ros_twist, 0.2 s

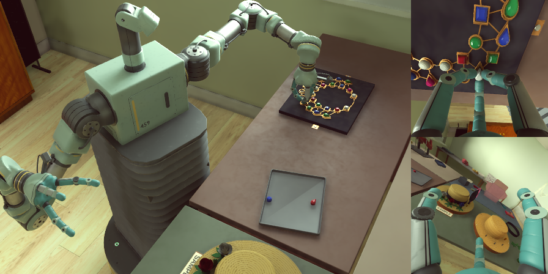R 314 -383 293, 90 43 -7, 43 -90 5, 142, tips 0 -82 147, 71 41 147, -71 41 147. L 207 611 41, 0 0 -100, 82 -58 0, 11, tips 0 13 146, 12 -7 146, -12 -7 146. Base. Camera 1154 -557 1222, -60 43 -68, 62 78 -6

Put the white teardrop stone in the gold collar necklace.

right_twist: {linear: {x: 0.000, y: 0.000, z: 0.000}, angular: {x: 0.00, y: 0.00, z: 0.00}}
right_gripper: {position: 0.142}
right_thumb: {thumb_x: 0.000, thumb_y: 0.000, thumb_z: 0.000}
right_index: {index_x: 0.000, index_y: 0.000, index_z: 0.000}
right_middle: {middle_x: 0.000, middle_y: 0.000, middle_z: 0.000}
left_twist: {linear: {x: 0.005, y: -0.005, z: -0.015}, angular: {x: -0.02, y: -0.01, z: 0.07}}
left_gripper: {position: 0.000}
left_thumb: {thumb_x: 0.000, thumb_y: 0.000, thumb_z: 0.000}
left_index: {index_x: 0.000, index_y: 0.000, index_z: 0.000}
left_middle: {middle_x: 0.000, middle_y: 0.000, middle_z: 0.000}
cmd_vel: {linear: {x: 0.000, y: 0.000}, angular: {z: 0.00}}
